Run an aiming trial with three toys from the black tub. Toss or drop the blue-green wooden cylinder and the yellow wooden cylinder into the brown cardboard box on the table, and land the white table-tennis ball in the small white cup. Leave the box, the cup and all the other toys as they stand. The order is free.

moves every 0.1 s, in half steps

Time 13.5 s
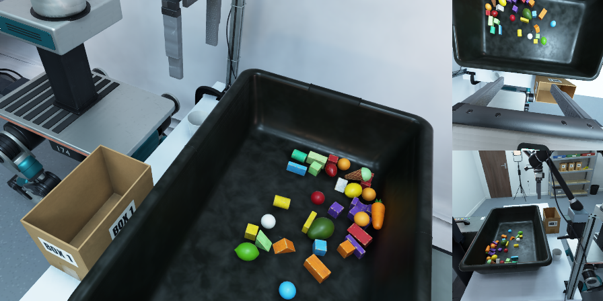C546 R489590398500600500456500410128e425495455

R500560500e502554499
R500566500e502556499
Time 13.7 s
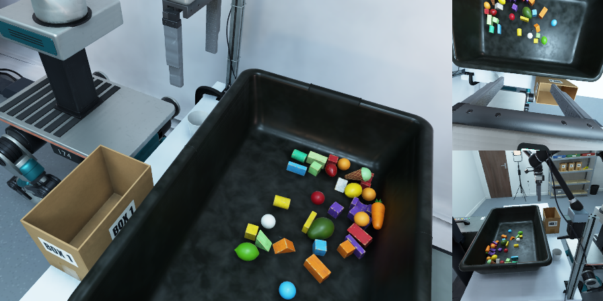C546 R489595398500600500456500410128e426499455

R500564500e502556499
R500558500e500556500
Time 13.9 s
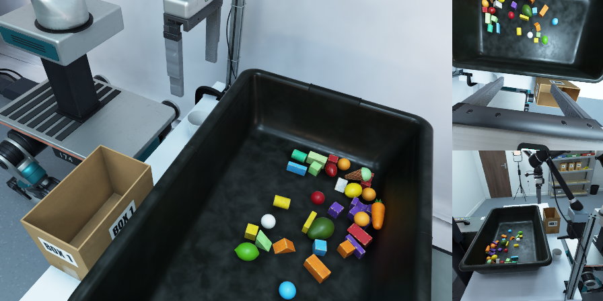C546 R489601398500600500456500410128e426504455

R500556500e500556500
R500554500e500556500
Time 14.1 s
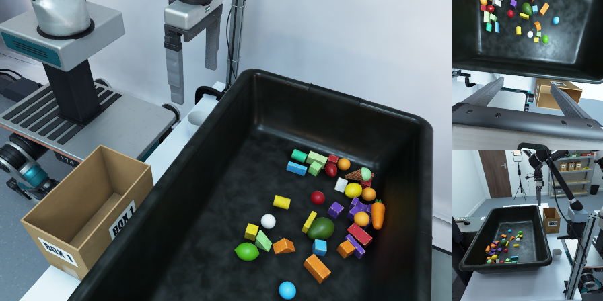C546 R489605398500600500456500410128e426508454

R500554500e500556500
R500556500e500556500
